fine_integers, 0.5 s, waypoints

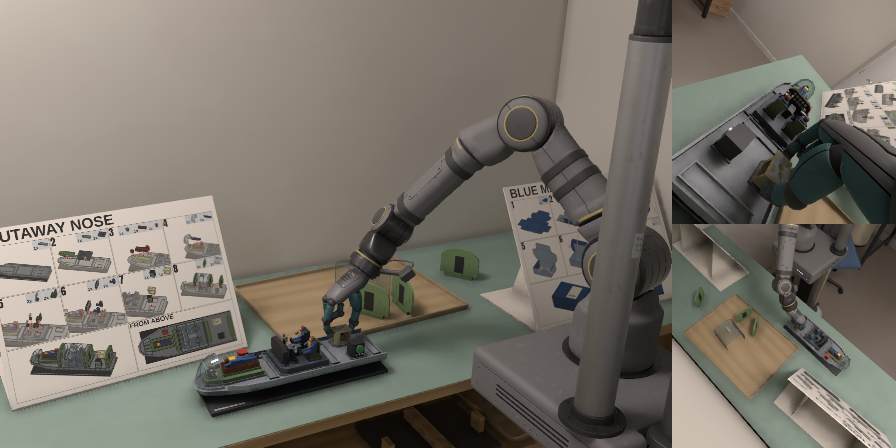R 405 311 60, 0 2 -100, 0 100 2, 16, tips 13 19 104, 13 59 105, 6 37 53. Base. Camera -670 864 710, 84 -42 -34, -44 -90 2
40541,31104,5998,-62,31395,350,1631,1275,1926,10434,1267,5902,10503,566,3732,5302,0,0,0

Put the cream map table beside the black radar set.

40641,31183,5432,-63,31399,346,1570,1244,1851,10439,1265,5882,10501,567,3688,5327,-2,15,0
